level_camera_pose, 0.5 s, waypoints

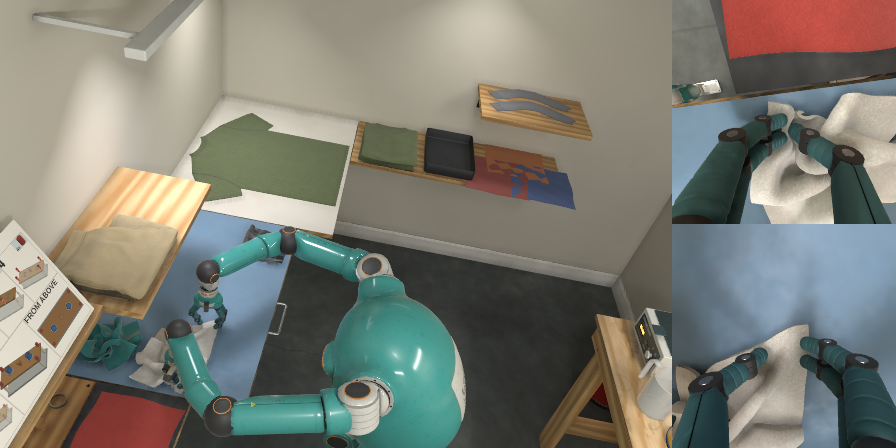R -222 1523 1242, -1 100 0, 100 1 0, 35, tips 0 -27 146, 12 25 146, -12 25 147. L -268 1530 1016, -2 100 1, -95 -3 32, 0, tips 0 13 145, 12 -4 147, -12 -3 148. Base. Camera 2351, 8 64 76, 99 -13 0
R444881561499600500600501500035t500500500i500500500m500500500 L433883504498600501405497532000t500500500i500500500m500500500 B500500500

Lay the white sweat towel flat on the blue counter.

R444882560499600500600501500035t500500499 L433884504498600501405498532000t500485493i500512494m500514493
